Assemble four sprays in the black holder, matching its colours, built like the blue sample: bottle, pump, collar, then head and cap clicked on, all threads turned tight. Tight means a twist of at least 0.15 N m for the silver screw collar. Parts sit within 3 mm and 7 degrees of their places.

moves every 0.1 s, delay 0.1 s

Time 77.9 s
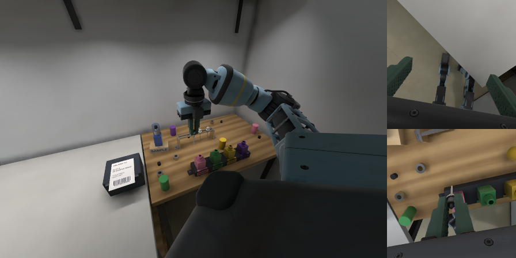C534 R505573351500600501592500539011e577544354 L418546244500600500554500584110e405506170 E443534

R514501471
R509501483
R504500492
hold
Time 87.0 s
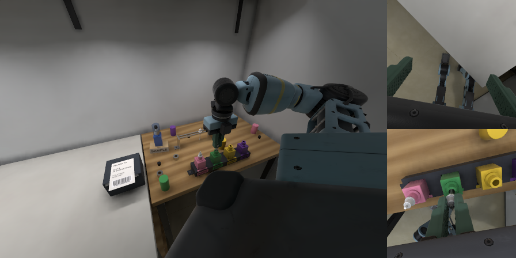C534 R526585349500600500592500540011e602534339 L418546244500600500554500584110e405506170 E443534

R500509500
R500507500
R500504500
R500502500
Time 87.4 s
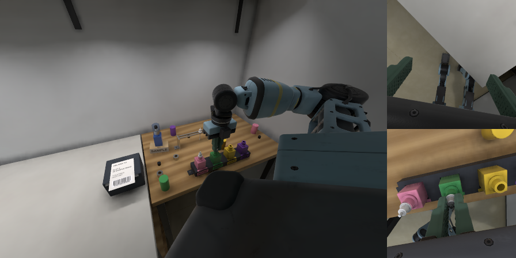C534 R526589349500600500592500540011e602534339 L418546244500600500554500584110e405506170 E443534

R500501500
hold
hold
R500500500500500500513
hold
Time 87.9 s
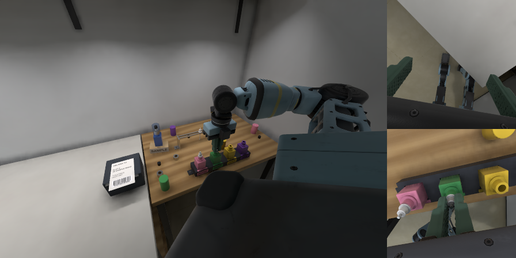C534 R526589349500600500592500539015e602534339 L418546244500600500554500584110e405506170 E443534

hold
hold
R500497501
R499492503
R496487510
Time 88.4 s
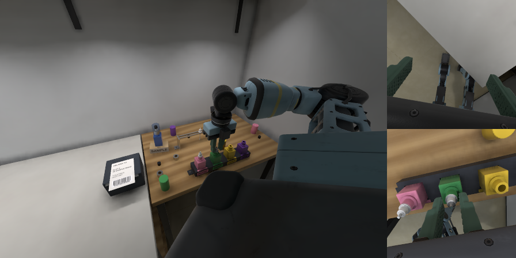C534 R526588349500600500592500540024e602534339 L418546244500600500554500584110e405506170 E443534

R492486521
R488488533500500500497
R485494543
R483499548
